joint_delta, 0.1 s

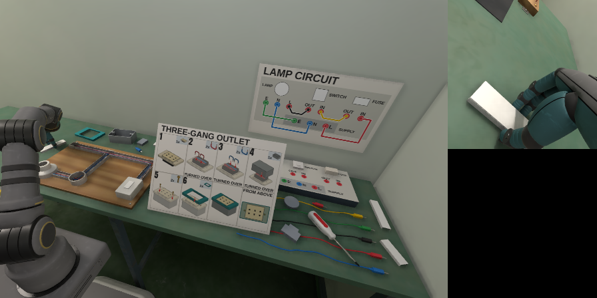R joints -28 37 14 74 20 40 -47, 466 401 13, 1 1 -100, 31 95 1, 27, tips 12 16 105, 18 55 106, 4 55 106. Torso joints 383. Base. Camera -103 -515 600, 80 15 -58, 24 -97 8

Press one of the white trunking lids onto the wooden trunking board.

R497494497490495514507483t500503500i500494500m500496500 B500500500
